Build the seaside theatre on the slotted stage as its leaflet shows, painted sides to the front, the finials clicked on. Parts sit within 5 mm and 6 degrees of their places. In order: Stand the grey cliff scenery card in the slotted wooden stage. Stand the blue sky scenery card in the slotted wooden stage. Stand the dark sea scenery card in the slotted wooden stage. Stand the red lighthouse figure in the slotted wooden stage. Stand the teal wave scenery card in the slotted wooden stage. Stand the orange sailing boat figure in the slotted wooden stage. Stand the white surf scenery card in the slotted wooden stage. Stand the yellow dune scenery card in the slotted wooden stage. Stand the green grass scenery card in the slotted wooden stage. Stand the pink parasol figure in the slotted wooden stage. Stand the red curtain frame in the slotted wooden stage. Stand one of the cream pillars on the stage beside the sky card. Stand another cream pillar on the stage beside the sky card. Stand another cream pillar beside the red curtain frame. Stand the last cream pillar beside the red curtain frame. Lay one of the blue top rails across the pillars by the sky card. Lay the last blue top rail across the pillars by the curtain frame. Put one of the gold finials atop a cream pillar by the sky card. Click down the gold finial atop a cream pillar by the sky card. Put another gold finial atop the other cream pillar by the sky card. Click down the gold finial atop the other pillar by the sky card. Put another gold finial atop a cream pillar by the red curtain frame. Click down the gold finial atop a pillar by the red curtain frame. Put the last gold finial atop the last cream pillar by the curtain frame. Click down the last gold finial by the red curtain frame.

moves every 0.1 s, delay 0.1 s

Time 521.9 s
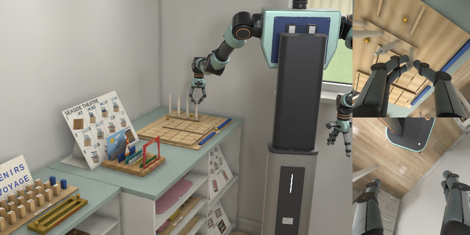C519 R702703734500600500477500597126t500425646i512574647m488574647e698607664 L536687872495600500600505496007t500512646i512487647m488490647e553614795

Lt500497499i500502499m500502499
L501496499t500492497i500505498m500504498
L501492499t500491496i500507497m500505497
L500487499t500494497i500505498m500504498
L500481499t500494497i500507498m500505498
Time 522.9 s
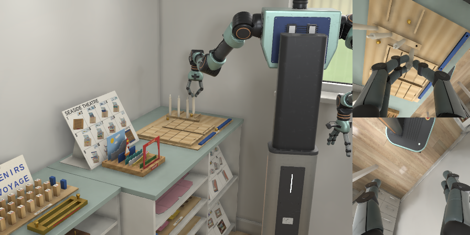C519 R702703734500600500477500597126t500425646i512574647m488574647e698607664 L527673871495600502598505481004t500510645i512488647m488491646e545613791

L463478500501516500500t500492497
L469480504501513500500i500508497
L477484506501509500500t500492497
L487491504501505500500
L495495501t500492496
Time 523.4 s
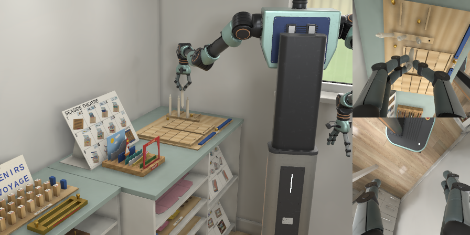C519 R702703734500600500477500597126t500425646i512574647m488574647e698607664 L513665873497600505592505461004t500510645i512488646m488492646e538606794

hold
hold
Li500509497m500506498
Lt500491496
hold
L502498499
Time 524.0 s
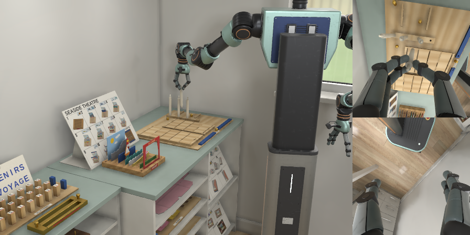C519 R702703734500600500477500597126t500425646i512574647m488574647e698607664 L513665873496600505592505461003t500510645i512488647m488492646e538606793

hold
hold
L501499499
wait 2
B499501506
B497504517
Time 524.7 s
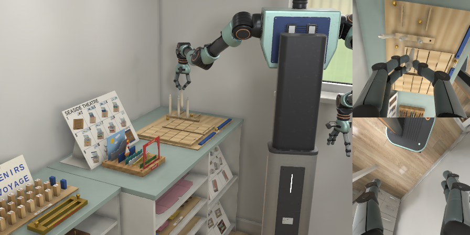C519 R702703734500600500477500597126t500425646i512574647m488574647e699607664 L513665873496600505592505461003t500510645i512488647m488492646e538606793

B495507531
B493510544
B491512555
B489514563
B488516572
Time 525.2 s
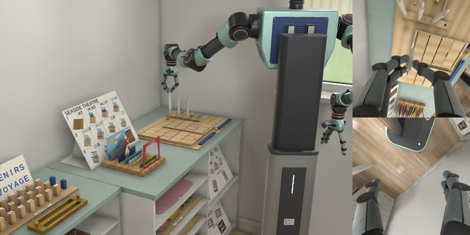C519 R694703741500600500463500593126t500425646i512574647m488574647e701607672 L487665850496600504597505475003t500510645i512488647m488492646e521606772

B487516575
B487516578
B486517580
B487517578
B487516576
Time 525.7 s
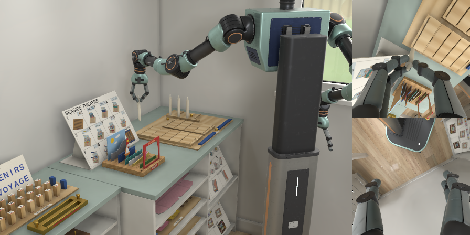C519 R677703749500600500439500579126t500425646i512574647m488574647e702607685 L448665798495600503600505503003t500510645i512488647m488492646e502606732

B489514569
B490513559
B492511550
B494508538
Lt500492496i500510496m500504498 B496505526
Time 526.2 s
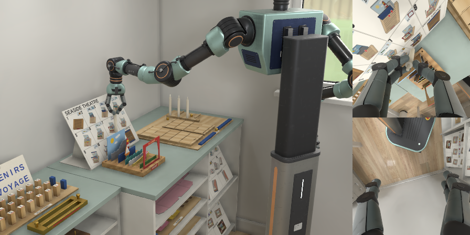C519 R662703752500600500423500564126t500425646i512574647m488574647e701607695 L428665750494600502597505524003t500510645i512488647m488492646e495606700

B498503512
L502498501499500500500
hold
L501499500
hold
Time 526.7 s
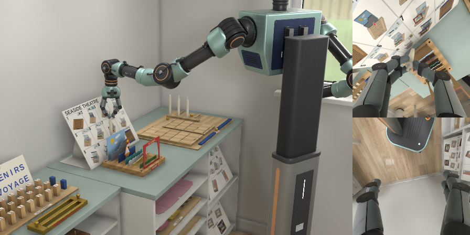C519 R660703753500600500421500562126t500425646i512574647m488574647e701607696 L426665742494600501596505528003t500510645i512488646m488492646e495606697

hold
hold
hold
hold
hold
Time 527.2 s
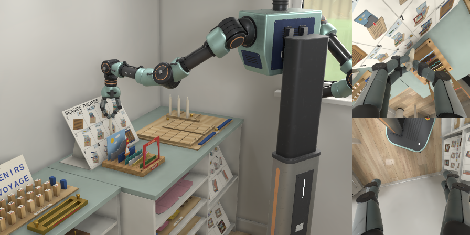C519 R660703753500600500421500562126t500425646i512574647m488574647e701607696 L426665742494600501596505528003t500510645i512488646m488492646e495606697

L499502493500502500500
L495506484499504501500
L491510472498507502500
L489514465498510503500
L487517459498513503500
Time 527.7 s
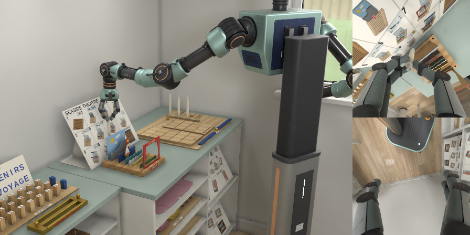C519 R660703753500600500421500562126t500425646i512574647m488574647e701607696 L423668734493600500598507520003t500510645i512488646m488492646e494606691

L488517459499514502500
L493516464500513500500
L500514473500511498500
L509511482500509498500
L515509490500506499500
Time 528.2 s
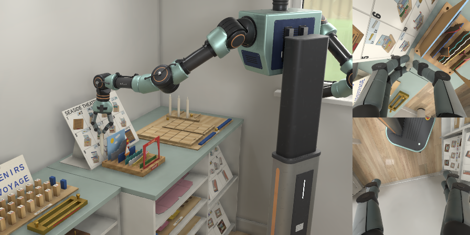C519 R660703753500600500421500562126t500425646i512574647m488574647e701607696 L419678717493600500600507498003t500510645i512488646m488492646e494607680

L512504496500503500500
L507501499
hold
L501499500500500499500
hold
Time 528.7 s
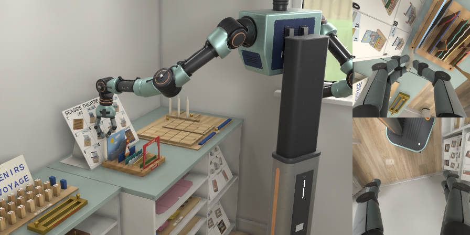C519 R660703753500600500421500562126t500425646i512574647m488574647e701607696 L422680715493600501600507494003t500510645i512488646m488492646e495608677

hold
hold
hold
hold
L501501501
L500502502
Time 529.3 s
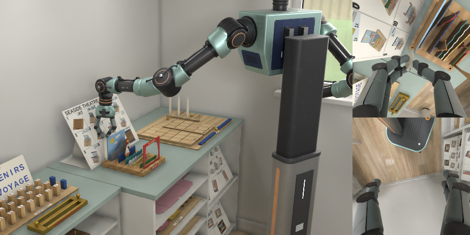C519 R660703753500600500421500562126t500425646i512574647m488574647e701607696 L422680715494600501600506494003t500510645i512488646m488492646e495608678

L500502502
L500501501
hold
hold
hold
Lt500492497i500511495
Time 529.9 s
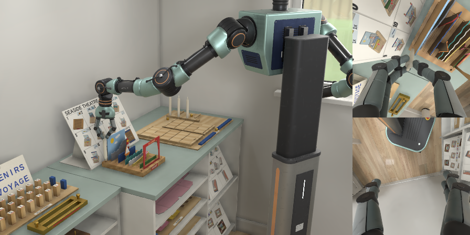C519 R660703753500600500421500562126t500425646i512574647m488574647e701607696 L422681716494600501600506494003t500510645i512488646m488492646e495608679

hold
L501498499
hold
hold
Lt500493497i500508496m500502499
Lt500494498i500507497m500501500
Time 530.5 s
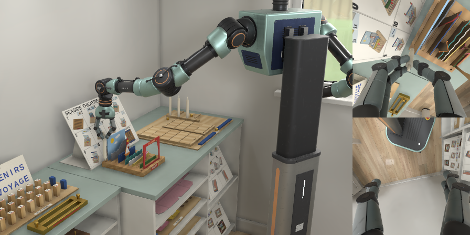C519 R660703753500600500421500562126t500425646i512574647m488574647e701607696 L422681715494600501600506494003t500511645i512489646m488492646e495608679

hold
hold
hold
hold
L502499499
L504499498
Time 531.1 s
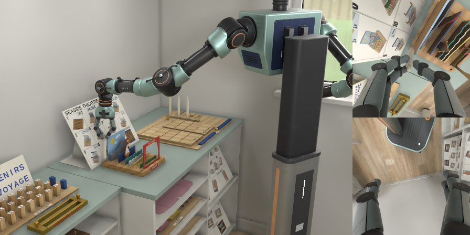C519 R660703753500600500421500562126t500425646i512574647m488574647e701607696 L422681715494600501600506494004t500511645i512489646m488492646e495608679

L504500497
L503502498
L501503500
L501504501
L501505500
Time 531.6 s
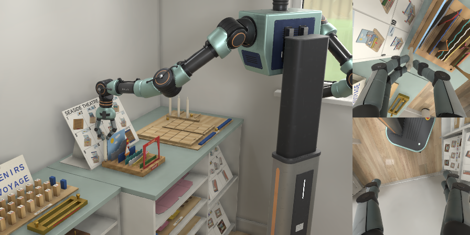C519 R660703753500600500421500562126t500425646i512574647m488574647e701607696 L423683715494600501600506494004t500511645i512489646m488492646e496609678

L502505500
L501498500t500493497i500508497m500503499
L501497500
hold
hold
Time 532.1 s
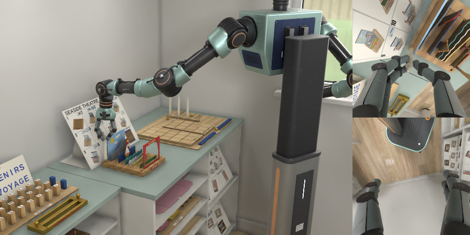C519 R660703753500600500421500562126t500425646i512574647m488574647e701607696 L423683715494600501600506494003t500511645i512489645m488492646e496609678

hold
hold
L502494499501500501500
L502490499t500492496
L501491499501501502500m500504498
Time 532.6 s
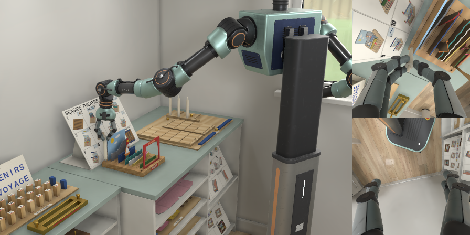C519 R660703753500600500421500562126t500425646i512574647m488574647e701607696 L423682715493600501600507494003t500511645i512489646m488492646e496609676

L502494500
L502496500501500501500
hold
L501498500500500501500t500491496i500508497
Lm500505498
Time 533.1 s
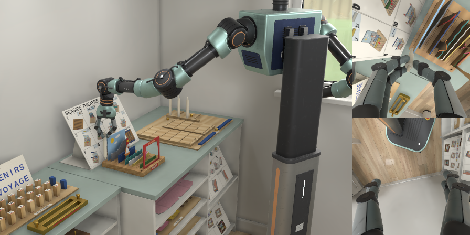C519 R660703753500600500421500562126t500425646i512574647m488574647e701607696 L423680715491600503599509493003t500510645i512489646m488492646e496609674

hold
hold
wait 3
L502502499
L503504498
L503504498
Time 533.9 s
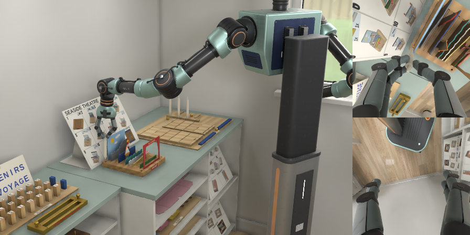C519 R660703753500600500421500562126t500425646i512574647m488574647e701607696 L423681714491600503599509493003t500510645i512489646m488492646e496609673

L502502500
hold
L501499500
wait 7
L501500500
L501502500
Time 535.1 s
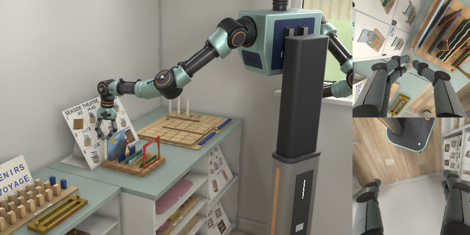C519 R660703753500600500421500562126t500425646i512574647m488574647e701607696 L423682714491600503599509493003t500510645i512489646m488492646e497609674

L502504500
L502504500
L502505500
L501504500
L501504500
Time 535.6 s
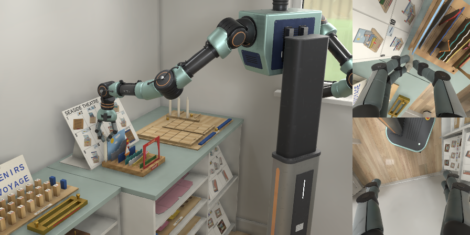C519 R660703753500600500421500562126t500425646i512574647m488574647e701607696 L423685714491600503599509493003t500510645i512489646m488492646e497610675

L501504500
L501503500
L501501500
hold
hold
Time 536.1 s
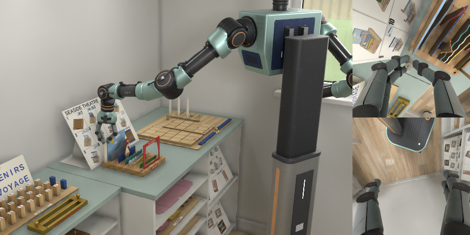C519 R660703753500600500421500562126t500425646i512574647m488574647e701607696 L423686714491600503599509493003t500510645i512489646m488492646e497610676

Lt500493497i500506498m500504498
Lt500498499i500502499m500501499
L501499500t500501500i500499500m500499500
Lt500502500i500498500m500498500
Lt500503500i500497500m500496500
Lt500504500i500496500m500495500
Lt500509500i500491500m500488500
Li500493501m500491501
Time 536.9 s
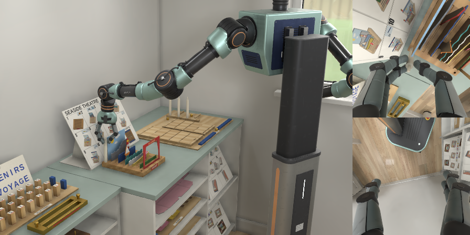C519 R660703753500600500421500562126t500425646i512574647m488574647e701607696 L423687714491600503599509493012t500515645i512485646m488487646e497610676

Li500496501
hold
L501497500
L501492500
L501485500
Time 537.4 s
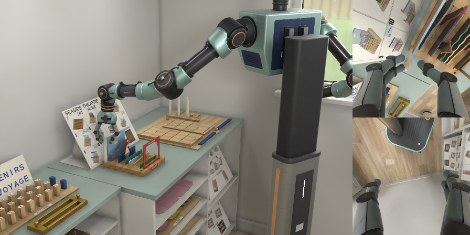C519 R660703753500600500421500562126t500425646i512574647m488574647e701607696 L423686714491600503599509493026t500522645i512479647m488479647e497610676

L502479499
L502476501
L505477508500501500500
L509481518500503500500
L516488531499504499500
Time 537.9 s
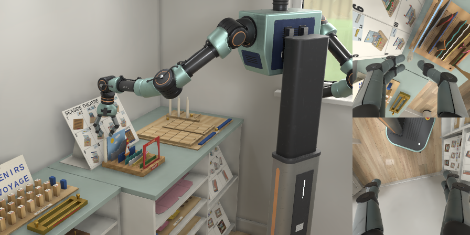C519 R660703753500600500421500562126t500425646i512574647m488574647e701607696 L424676716490600503599510492026t500522645i512479647m488479647e496609672

L521492540499505499500
L519496536499504499500
L514498524
L508499512
hold
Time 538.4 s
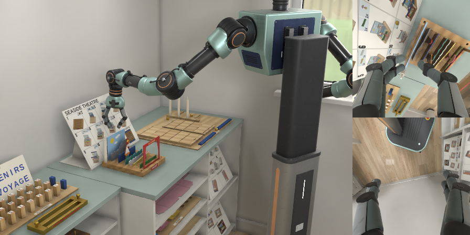C519 R660703753500600500421500562126t500425646i512574647m488574647e701607696 L432673732492600502599508486026t500522645i512479647m488479647e499613681

hold
L501499499500501500500
hold
hold
hold
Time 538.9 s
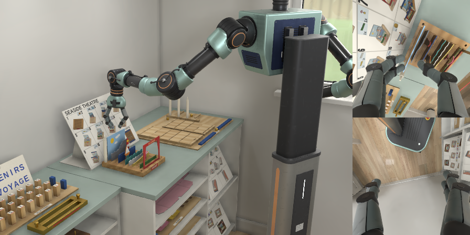C519 R660703753500600500421500562126t500425646i512574647m488574647e701607696 L432674732492600502599508485026t500522645i512479647m488479647e499613681

B502499494
B505498482
B508497469
B511496457
B514494446
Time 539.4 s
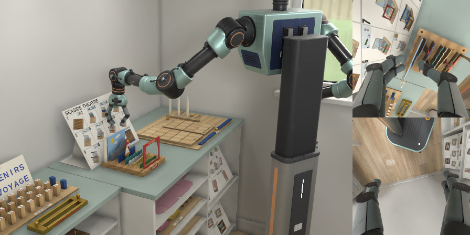C519 R663703752500600500425500566126t500425646i512574647m488574647e700607693 L434673745492600503597508479026t500522645i512479647m488479647e497613694

B516493436
B518492431
B520491424
B520490421
B520490419
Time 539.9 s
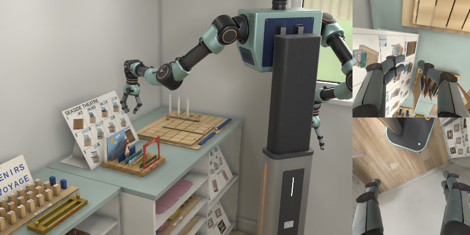C519 R673703750500600500444500583126t500425646i512574647m488574647e695607682 L450674799493600504589508456026t500522645i512479647m488479647e499613735

B519491422
B519492426
B517492433
B516493439
B513495450
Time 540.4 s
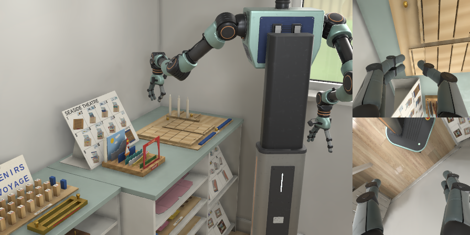C519 R685703744500600500468500595126t500425646i512574647m488574647e687607674 L483674851494600506575508434026t500522645i512479647m488479647e512613775

B510496461
B506497474
B503498486
hold
hold
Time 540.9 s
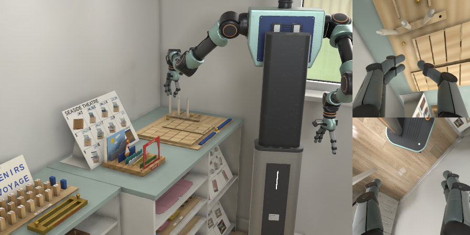C519 R689703741500600500478500598126t500425646i512574647m488574647e684607671 L499674869495600506567508426026t500522645i512479647m488479647e518613787

hold
hold
hold
hold
hold
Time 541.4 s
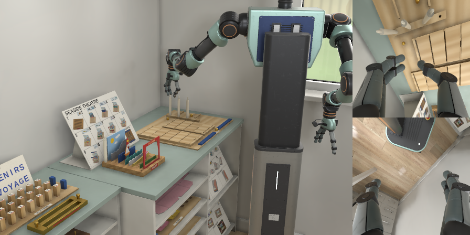C519 R688703741500600500478500597126t500425646i512574647m488574647e684607671 L498674868495600506567508426026t500522645i512479647m488479647e518613787

hold
L511498503500501500500t500504501i500496500m500495500
L524499509500502500500
L539499516499504500500t500504500
L548499520498505499500
